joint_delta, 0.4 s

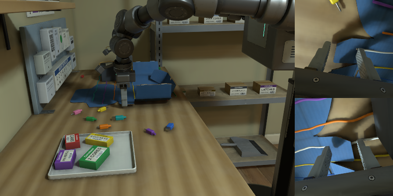R joints 97 10 -127 49 -62 33 -54, 677 -214 27, -1 11 -99, 14 -98 -11, 50. L joints 100 5 -123 65 -58 24 -17, 634 95 28, 1 -11 -99, 14 -98 11, 50. Torso joints 704. Base. Camera 489 1053 371, 6 -94 -33, -100 -5 -2

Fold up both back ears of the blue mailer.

R492499502500505493503500 L492497498494504497499500 B500500500
